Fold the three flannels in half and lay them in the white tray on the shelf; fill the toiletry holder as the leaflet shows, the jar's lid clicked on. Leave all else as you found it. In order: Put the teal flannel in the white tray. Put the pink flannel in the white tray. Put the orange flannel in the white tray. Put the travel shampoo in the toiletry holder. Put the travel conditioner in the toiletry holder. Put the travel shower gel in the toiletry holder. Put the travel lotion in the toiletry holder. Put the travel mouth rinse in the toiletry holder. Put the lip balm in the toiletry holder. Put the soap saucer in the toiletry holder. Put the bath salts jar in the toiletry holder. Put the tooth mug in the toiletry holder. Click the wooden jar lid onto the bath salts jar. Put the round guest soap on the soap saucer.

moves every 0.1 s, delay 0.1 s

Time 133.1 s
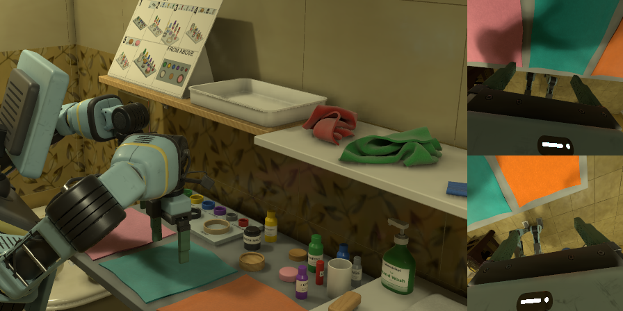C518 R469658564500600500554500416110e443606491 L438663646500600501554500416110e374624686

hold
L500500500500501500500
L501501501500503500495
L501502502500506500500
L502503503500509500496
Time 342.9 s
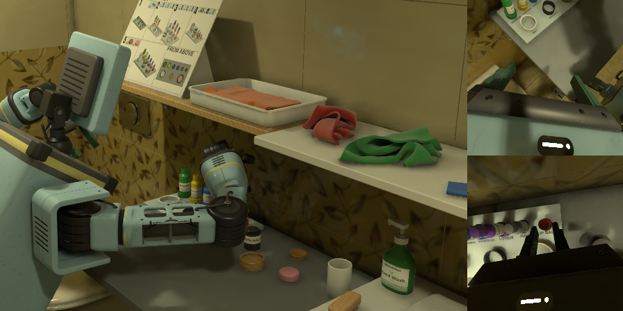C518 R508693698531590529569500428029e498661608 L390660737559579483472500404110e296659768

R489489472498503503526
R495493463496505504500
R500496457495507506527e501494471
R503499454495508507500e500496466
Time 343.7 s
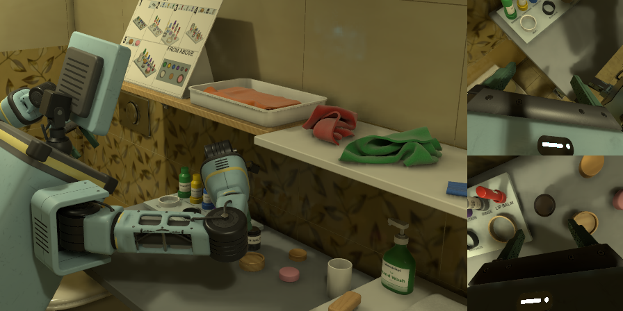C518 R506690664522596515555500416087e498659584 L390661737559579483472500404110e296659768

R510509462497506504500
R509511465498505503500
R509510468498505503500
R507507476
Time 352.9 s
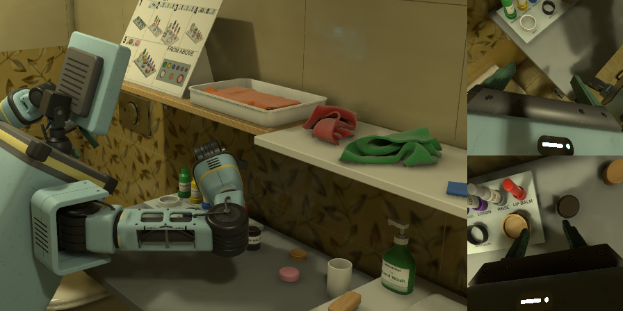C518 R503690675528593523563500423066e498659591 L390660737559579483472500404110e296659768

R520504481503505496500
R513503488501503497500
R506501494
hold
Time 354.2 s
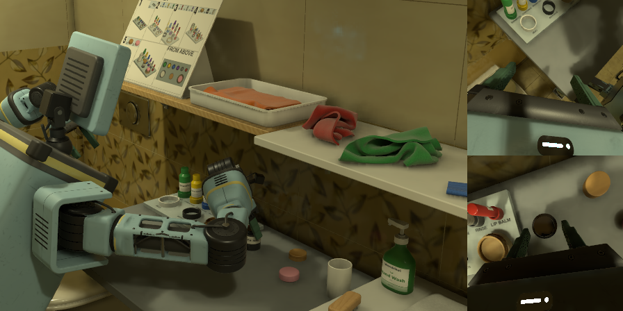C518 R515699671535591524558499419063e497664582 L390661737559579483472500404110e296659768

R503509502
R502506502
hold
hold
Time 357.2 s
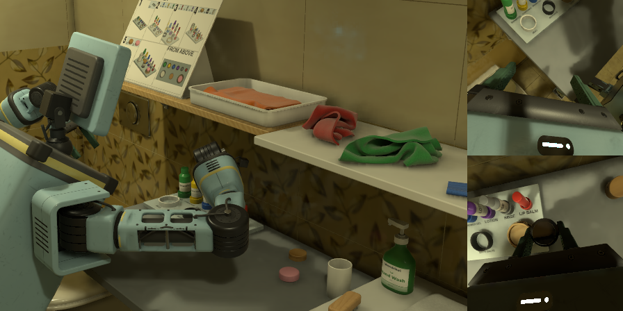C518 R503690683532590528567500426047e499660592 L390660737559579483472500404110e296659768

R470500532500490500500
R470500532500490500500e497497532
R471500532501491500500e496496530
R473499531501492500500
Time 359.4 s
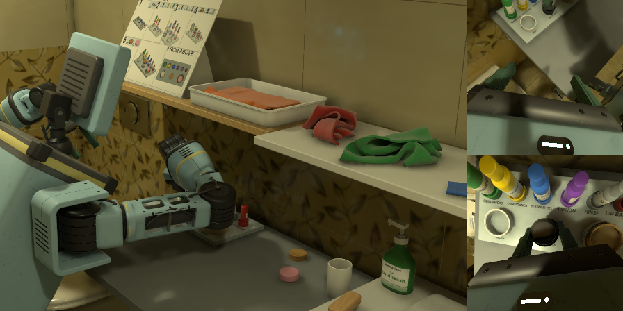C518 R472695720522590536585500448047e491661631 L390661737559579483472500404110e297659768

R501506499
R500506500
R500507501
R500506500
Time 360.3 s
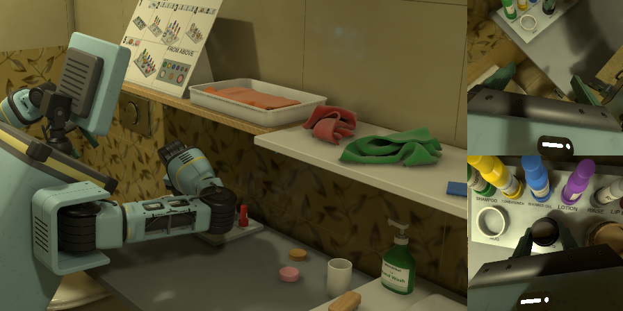C518 R472699719523590536585500448047e491663630 L390660737559579483472500404110e297659768

hold
R500500501
R500499500
hold
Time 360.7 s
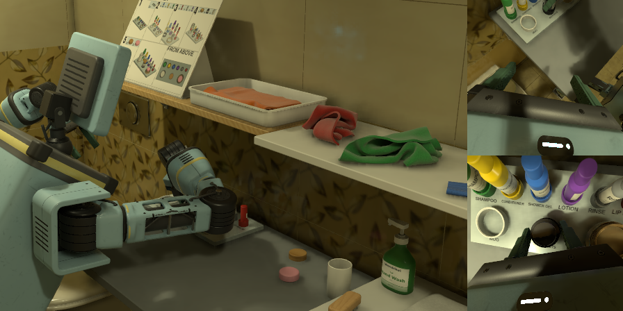C518 R472700720522590536585500448057e491664631 L390661737559579483472500404110e297659768

hold
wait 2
R498497497
R496493493
R493487488
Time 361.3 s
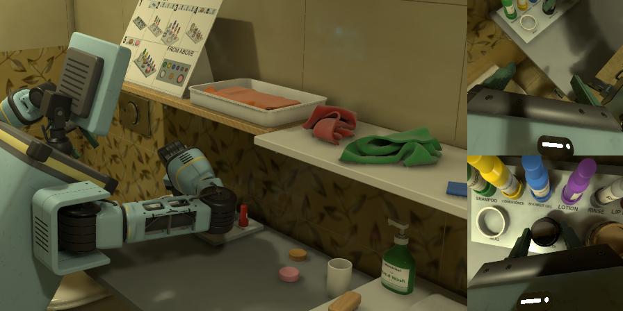C518 R472699719523590536585500448057e491663630 L390661737559579483472500404110e297659768

R491483483500500500503
R494483477500501500500
R500484473500502500507
R510488468500504500500e509492473
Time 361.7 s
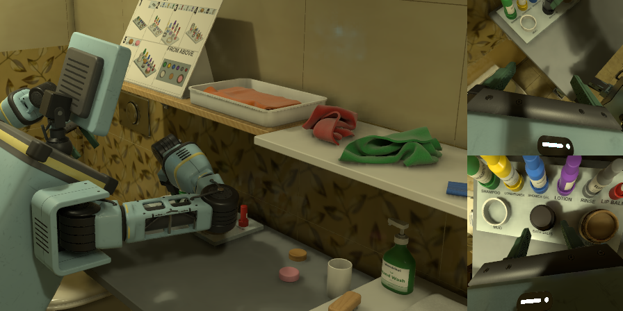C518 R469692712523590537585500447060e493661626 L390661737559579483472500404110e296659768

R519493464500506500507
R526496461500507500500
R529497460500508500503
R530498460500508500500
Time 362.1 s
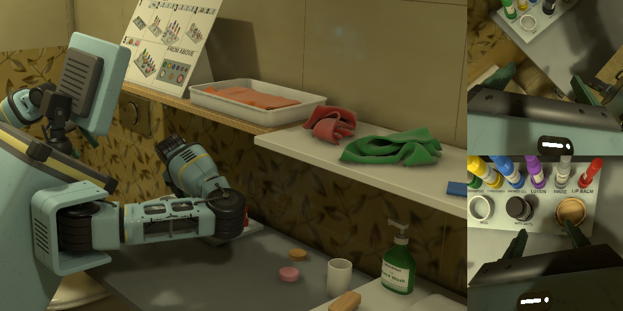C518 R476688696526590535580500440074e497659611 L390660737559579483472500404110e296659768

R531497460500507499500e502497454
R531497460500507499500
R531497460500507500500
R532498461500507500500
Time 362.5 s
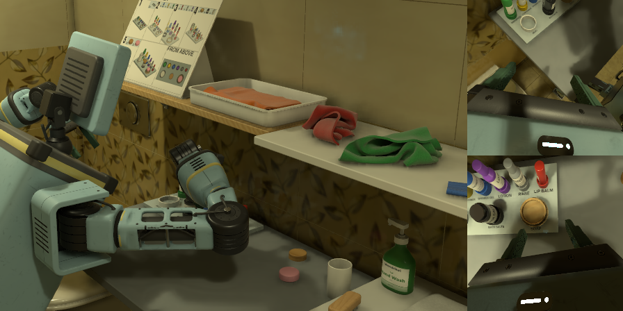C518 R490687678531589533573500432077e498659590 L390660737559579483472500404110e296659768

R532498461500507499500
R531498461500507499500
R531497461500507499500
R532497461500507500500e485495461
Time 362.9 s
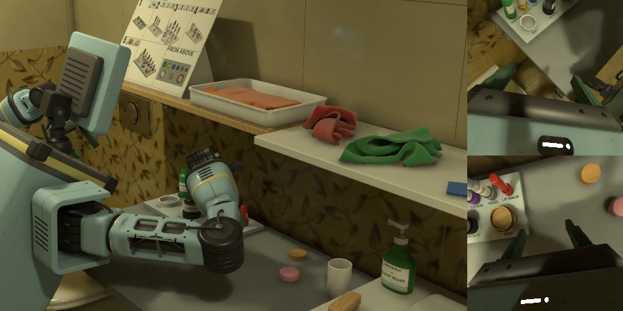C518 R503686660535589530565500424077e495660571 L390661737559579483472500404110e296659768

R532498461500507500500e484496464 Le500501501
R532497460500507499500e483497466
R531497461501507499500e483499471 Le502504502
R531497463501507499500
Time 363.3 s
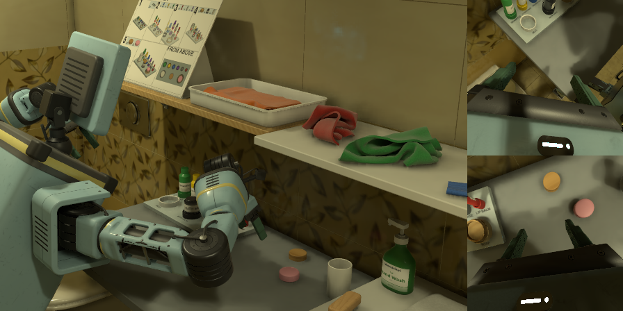C518 R517685642538589526557500418077e488658555 L390661737559579483472500404110e296659768

R531499465500506500500
R531498468500505500500
R531499470500504499500
R532499471499504499500
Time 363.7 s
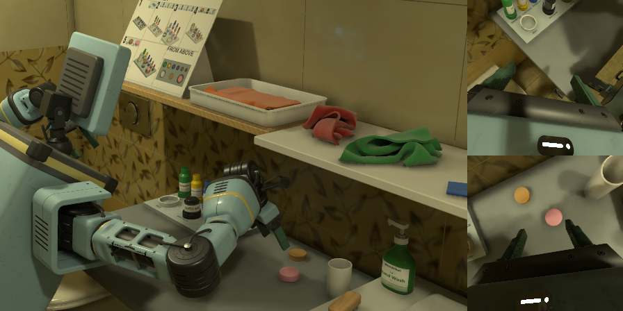C518 R531684627540588524549500413077e481658545 L390660737559579483472500404110e297659768

R532499471499504500500
R531500471500503500500
R531500471500503500500
R530499473500504499500
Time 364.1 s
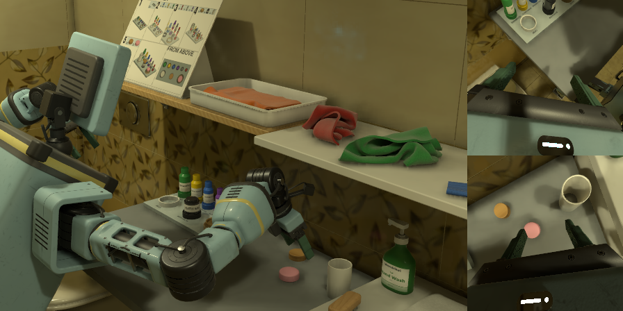C518 R545684613542588521545500411077e479658542 L390661737559579483472500404110e297659768

R527499476500504499500
R520499482
R512500489500501500500
R506500494
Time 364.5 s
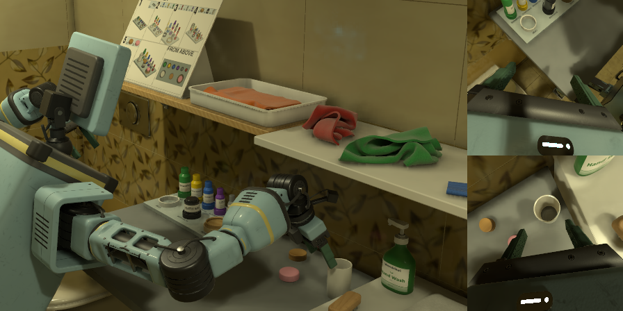C518 R556683603543588519541500409077e479658542 L390660737559579483472500404110e297659768

hold
hold
hold
R502502502
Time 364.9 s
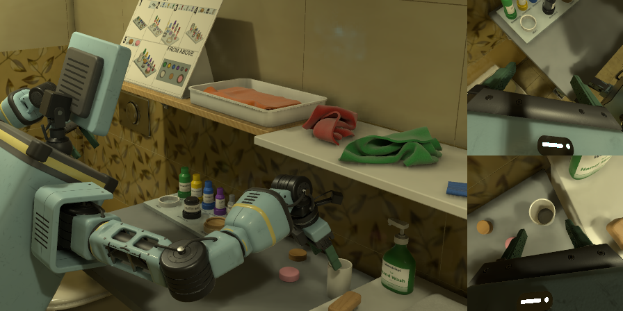C518 R558683601543588519540500409077e479659543 L390661737559579483472500404110e297659768

R505505503500500500497
R510510505
R514513507
R514515507e508499509
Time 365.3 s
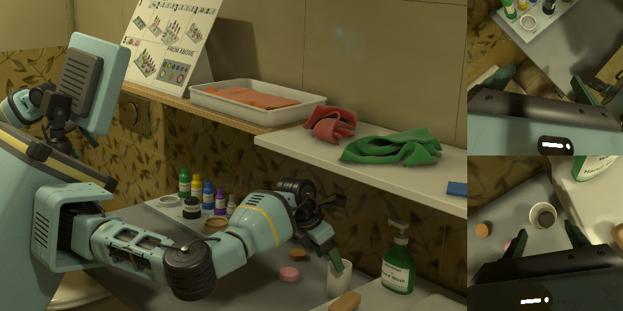C518 R561687603543588519540500409074e480659544 L390660737559579483472500404110e297659768

R513515507e507499509
R511513506e504504507
R508514504e505503506
R506512503e503501504
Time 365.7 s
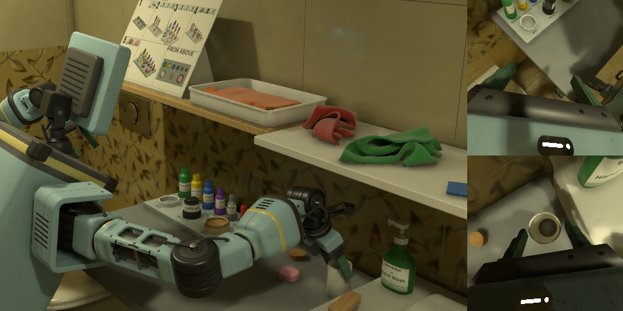C518 R566693606543588519540500409074e483660548 L390660737559579483472500404110e296659768

R505510502e502502503
R504508501e502503503
R503505501
R501503501
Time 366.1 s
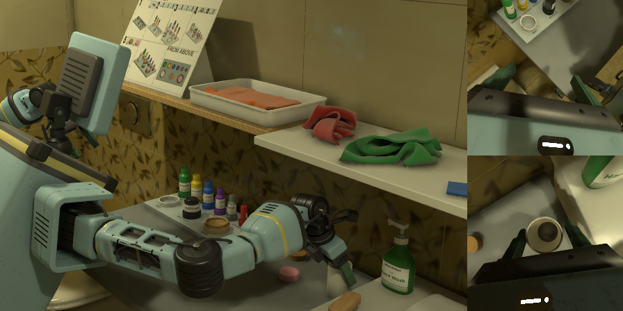C518 R569697607543588519540500408074e484661550 L390660737559579483472500404110e296659768

hold
R500500500
hold
R500500500500500500494
hold
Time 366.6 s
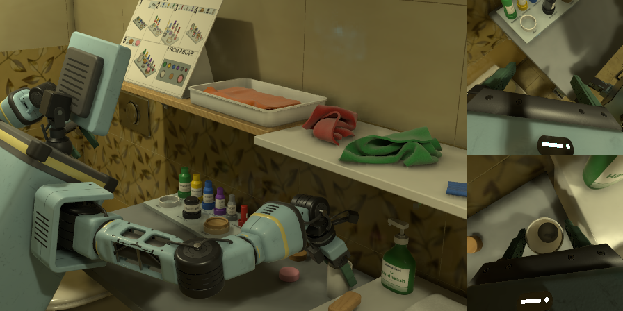C518 R569698607543588519540500409074e485661550 L390661737559579483472500404110e296659768

R500500500500500500494
hold
R500500500500500500494
hold
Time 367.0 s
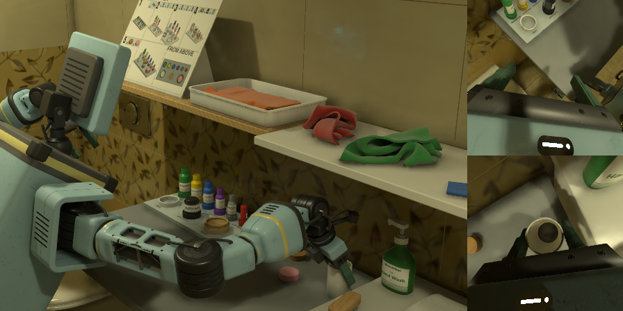C518 R569698607543588519540500408062e485661550 L390661737559579483472500404110e296659768

R500500500500500500494
hold
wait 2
R499497500
R499494501
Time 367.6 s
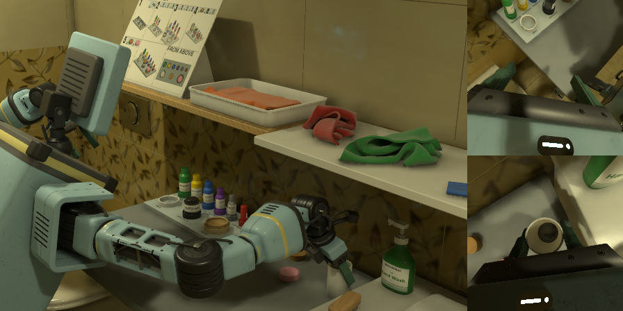C518 R569698607543588519540500408058e485661550 L390660737559579483472500404110e296659768

R498488502
R496485503
R490484505
R483486508500499500500
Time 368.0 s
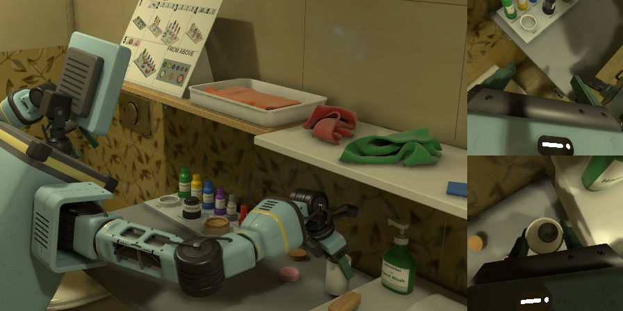C518 R568693608543588519540500409058e485660550 L390661737559579483472500404110e296659768

R476489511500497500500
R471492514500497500500
R469493516500497500500
R468494519500496500500
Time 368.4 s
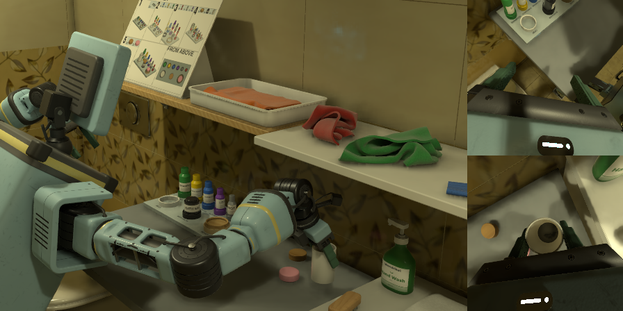C518 R558688612543588520543500410058e483659547 L390660737559579483472500404110e296659768

R466496522500496501500
R464497525500496501500
R462498529500495500500
R461499531500495500500
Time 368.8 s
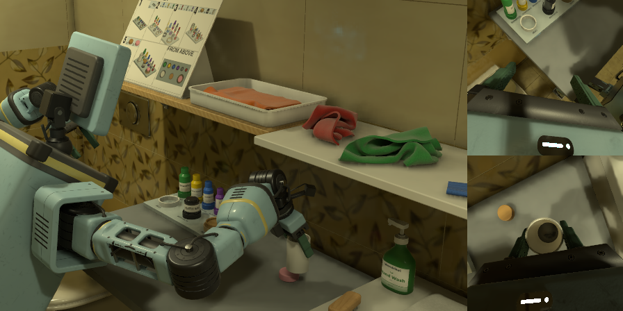C518 R543686622541588523548500412058e482659546 L390661737559579483472500404110e296659768

R461499532500495501500e508497511
R461499532500495501500
R461499531501495500500
R461500531500495500500
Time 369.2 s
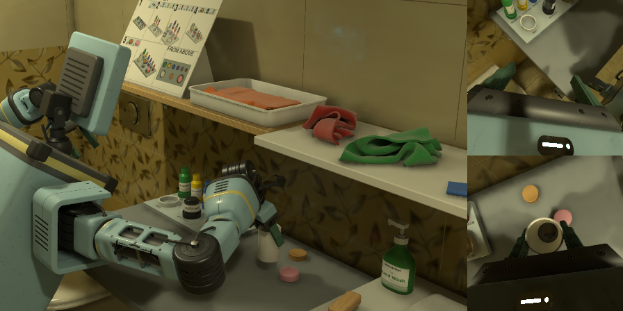C518 R526686636540588525555500416058e485659551 L390660737559579483472500404110e296659768

R461499532500495501500
R461499532500495501500e514499527
R461499532500495500500e514497530
R461499532500495500500e514498534
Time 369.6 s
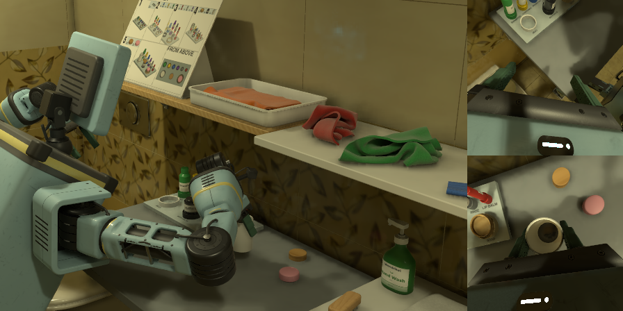C518 R508686650537588528561500420058e491659561 L390661737559579483472500404110e297659768

R462499532500495500500e513499538
R463500533500494500500e511497542
R464500536500493501500
R466500537500493501500
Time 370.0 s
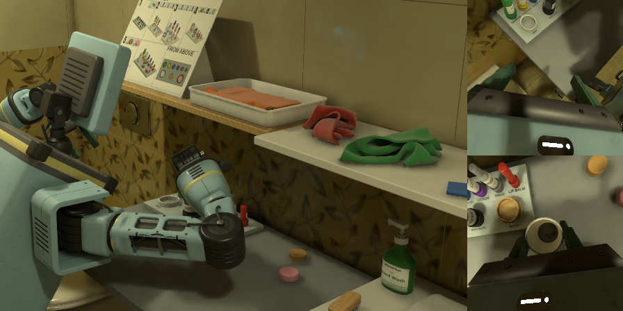C518 R492686665535588531567499426058e497658578 L390660737559579483472500404110e296659768

R467500538500493500500
R468500538501493500500
R468500539501492500500e497496547
R468500539500492500500e494496548
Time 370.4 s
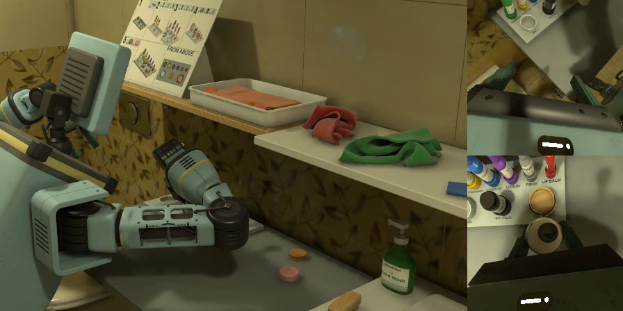C518 R477686682531588535574500433058e499658600 L390661737559579483472500404110e297659768

R467500538500493500500e492496546
R467500538501493500500e489496544
R469499539501492500500
R472500539500493500500
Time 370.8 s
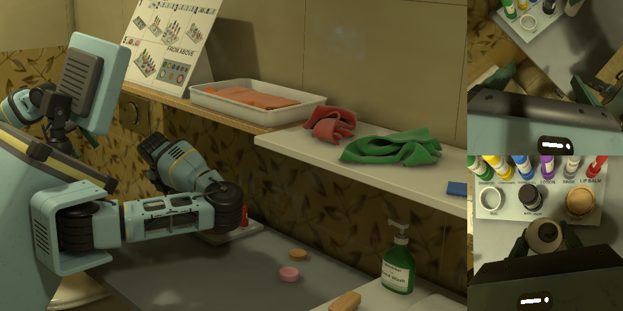C518 R462686700527588538581500442058e495656621 L390661737559579483472500404110e297659768

R476500540500494500500
R480500541500495500500
R484500541501496500500e482495530
R489500540501496500500
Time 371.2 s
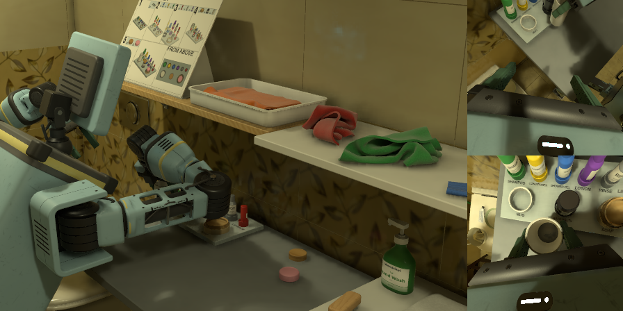C518 R452686718524589540587500450058e487656638 L390661737559579483472500404110e297659768

R495500538501497500500
R500501535501497500500
R506501530
R511501526500499500500
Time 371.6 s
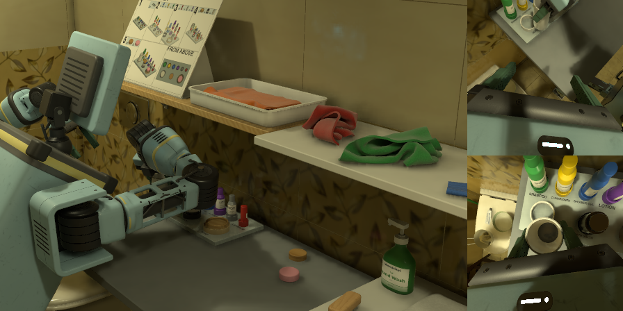C518 R449687735522588542589500454058e479654649 L390661737559579483472500404110e296659768

R510502520
R507503514
R504504507
R501503502501499500500
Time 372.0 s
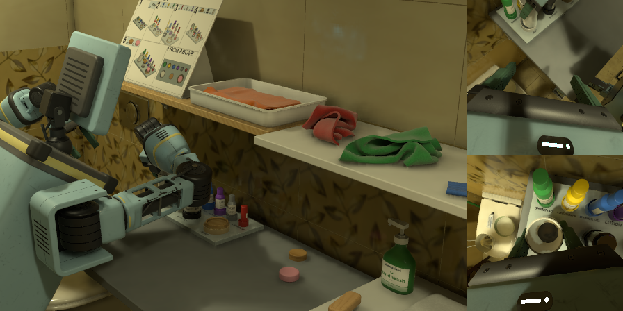C518 R452688744521588542589500455058e475655654 L390661737559579483472500404110e296659768

hold
R501500499500500500500
hold
hold
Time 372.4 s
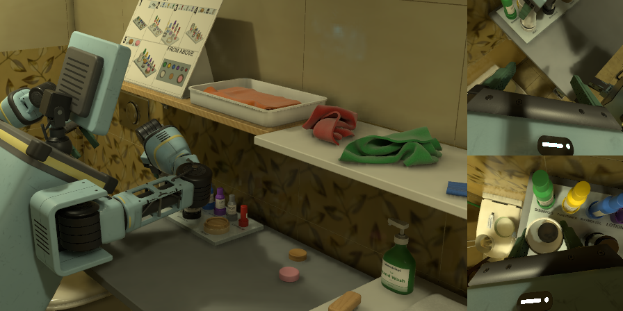C518 R453689744521588542590500456058e476656654 L390661737559579483472500404110e296659768

R500500501
hold
R500501502
R501502502
R501504501
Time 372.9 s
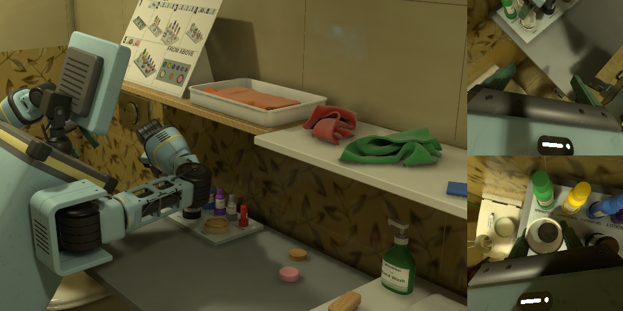C518 R453689745521588542590500456058e475656654 L390661737559579483472500404110e296659768

R500505500
R500505500
R500505500
R500506500
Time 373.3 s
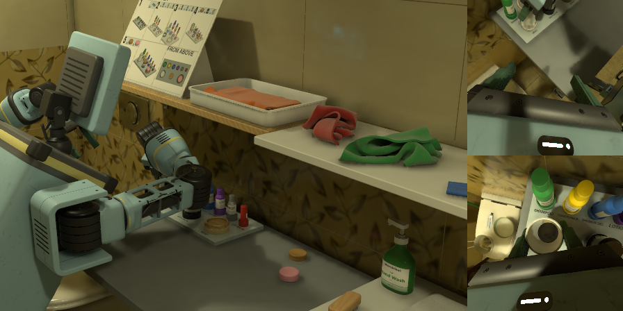C518 R453691745521588542590500456058e475657654 L390661737559579483472500404110e296659768

R500506500
R500505499
R500503499
R500502500
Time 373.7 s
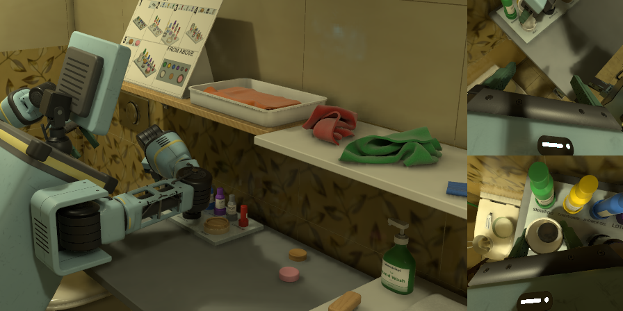C518 R453694745521588542590500456058e476659654 L390661737559579483472500404110e296659768

hold
hold
R500502500500500500511
hold
R500500501
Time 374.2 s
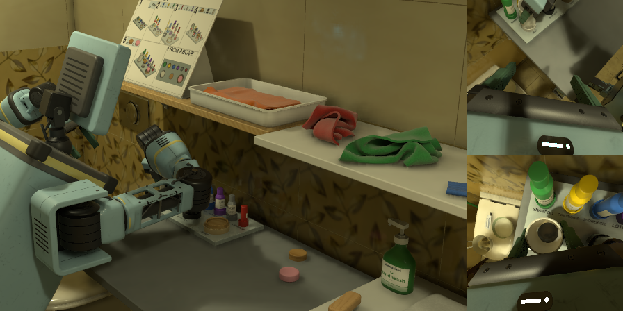C518 R453694745521588542590500456066e476659654 L390661737559579483472500404110e296659768

hold
hold
hold
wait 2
R498497496
